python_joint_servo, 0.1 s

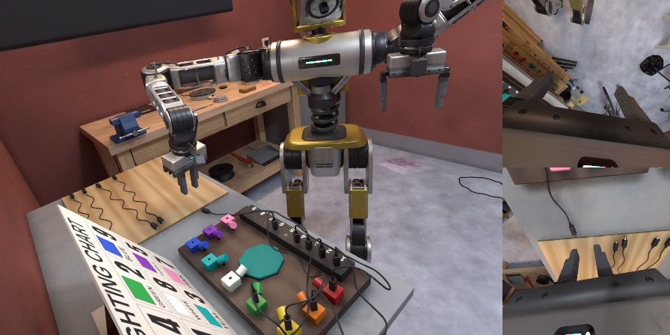R joints 98 65 -108 107 -94 90 -22, 397 -354 113, -10 -19 -98, 89 -45 0, 28. L joints -12 128 34 140 -53 73 -120, 262 219 260, 0 0 -100, 0 100 0, 110. Torso joints 465. Base. Camera 1038 44 524, -84 -27 -47, -23 96 -15
right.servo_j([1.714, 1.142, -1.885, 1.863, -1.643, 1.575, -0.380])
right.gripper.move(0.028)
left.servo_j([-0.216, 2.226, 0.593, 2.441, -0.921, 1.276, -2.101])
left.gripper.move(0.110)
torso.move(0.465)
base.move(0.000, 0.000, 0.000)

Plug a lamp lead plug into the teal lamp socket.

right.servo_j([1.723, 1.074, -1.955, 1.872, -1.674, 1.601, -0.320])
left.servo_j([-0.217, 2.226, 0.593, 2.440, -0.921, 1.276, -2.102])
